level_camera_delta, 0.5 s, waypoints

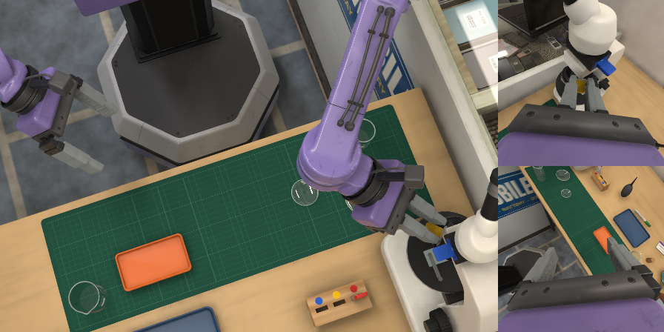R -236 978 284, 62 73 -28, -11 -28 -96, 94. L 261 971 143, 77 52 -38, -44 -1 -90, 19. Camera 1999, -1 97 24, 100 1 0

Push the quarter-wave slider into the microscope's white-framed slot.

R501500500 L507499497501500501481
